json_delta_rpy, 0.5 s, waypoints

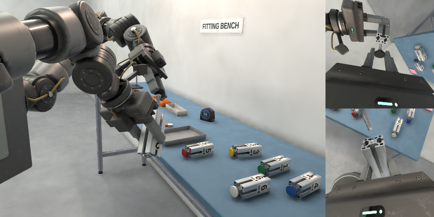R 467 202 194, 33 52 -79, 95 -17 28, 40. L 451 279 287, 55 -63 -55, 27 76 -59, 28. Camera 692 -336 419, -34 91 -26, 94 35 2

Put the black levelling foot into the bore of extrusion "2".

{"right": {"position": {"x": -0.2, "y": 0.0, "z": 0.5}, "grip": 0.27}, "left": {"position": {"x": 3.4, "y": -9.4, "z": -12.1}, "rotation": {"roll": 1.7, "pitch": 2.9, "yaw": -2.1}, "grip": 0.00}}
